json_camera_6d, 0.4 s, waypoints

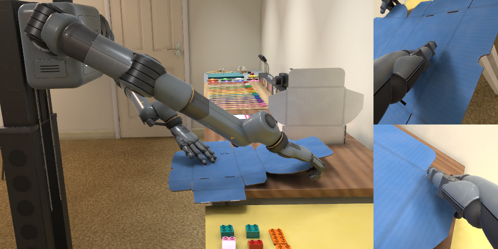R 334 157 1146, 14 90 42, 99 -14 -4, 0, tips 67 95 79, 27 81 104, 6 85 111, -16 79 106. L -1 137 1391, 4 97 25, -81 -12 58, 28, tips 58 -103 74, 33 -140 100, 6 -154 99, -22 -144 97. Base. Camera 1247, -4 -97 -25
{"right": {"position": [0.334, 0.157, 1.146], "rotation": [-0.025, -0.416, 0.909, 0.990, -0.138, -0.035], "gripper": 0.000, "thumb": [0.067, 0.095, 0.079], "index": [0.027, 0.081, 0.104], "middle": [0.006, 0.085, 0.111], "ring": [-0.016, 0.079, 0.106]}, "left": {"position": [-0.001, 0.137, 1.391], "rotation": [-0.589, 0.226, -0.776, -0.807, -0.117, 0.578], "gripper": 0.028, "thumb": [0.058, -0.103, 0.074], "index": [0.033, -0.140, 0.100], "middle": [0.006, -0.154, 0.099], "ring": [-0.022, -0.144, 0.097]}, "base": [0.000, 0.000, 0.000]}

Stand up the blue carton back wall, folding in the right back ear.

{"right": {"position": [0.334, 0.157, 1.146], "rotation": [-0.026, -0.417, 0.909, 0.990, -0.138, -0.035], "gripper": 0.000, "thumb": [0.066, 0.095, 0.079], "index": [0.027, 0.081, 0.105], "middle": [0.006, 0.085, 0.111], "ring": [-0.016, 0.079, 0.106]}, "left": {"position": [-0.002, 0.160, 1.398], "rotation": [-0.587, 0.225, -0.778, -0.809, -0.126, 0.574], "gripper": 0.026, "thumb": [0.058, -0.103, 0.074], "index": [0.033, -0.143, 0.096], "middle": [0.006, -0.152, 0.102], "ring": [-0.022, -0.144, 0.097]}, "base": [0.000, 0.000, 0.001]}
